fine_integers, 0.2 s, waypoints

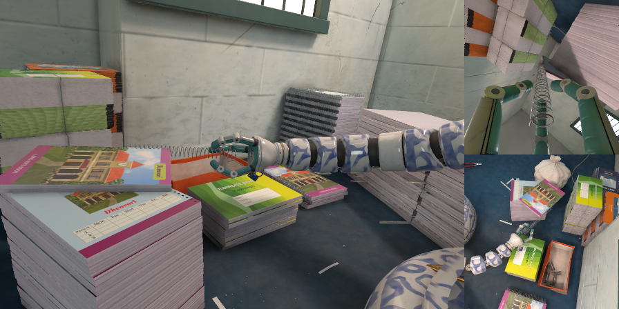R 697 76 241, 45 89 0, -89 45 6, 34, tips 0 -25 146, 22 13 146, -22 13 146. Camera 140 490 480, 73 -61 -33, -61 -78 9
69739,7591,24057,-8233,14237,9010,3433,0,-2533,14629,2154,1272,14624,-2178,1257,14639

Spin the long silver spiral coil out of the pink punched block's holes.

69764,7569,24244,-8214,14242,9030,2627,0,-2138,14629,1856,1074,14624,-1781,1058,14639
